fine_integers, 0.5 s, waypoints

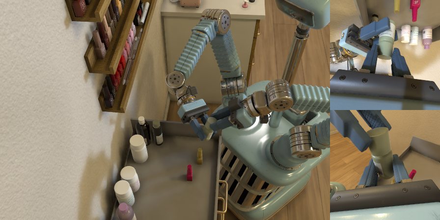R 435 38 150, 14 96 -25, 97 -8 24, 35. L 413 47 209, 61 -51 -60, 69 72 8, 32. Camera 891 519 1101, -33 -54 -78, -80 59 -7
43509,3805,14971,-13743,-15296,-13296,3473,41342,4716,20862,8730,20574,-3279,3242

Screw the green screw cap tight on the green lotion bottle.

43566,3718,14999,-13787,-15336,-13263,5773,41344,4710,20862,8714,20576,-3270,0
